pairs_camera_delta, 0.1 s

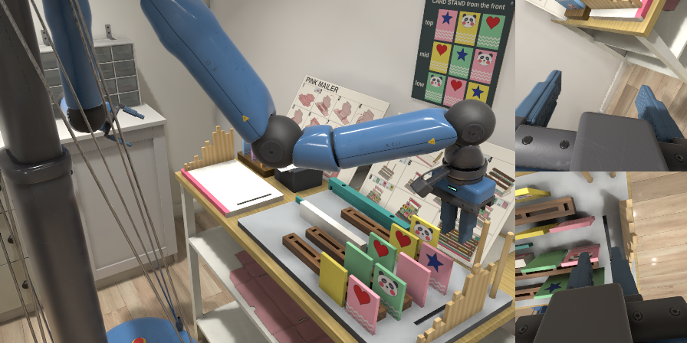R 372 110 817, 15 84 52, 52 38 -77, 26. L -423 -142 1508, 86 39 31, -37 92 -13, 94. Base. Camera 666, -1 -90 -44

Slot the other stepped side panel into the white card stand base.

R: position x=+23 y=+24 z=-23 rotation rx=-0.4 ry=+0.2 rz=-0.6 | L: position x=+0 y=+0 z=+0 | base forward=+0 left=+0 turn_left=+0.0
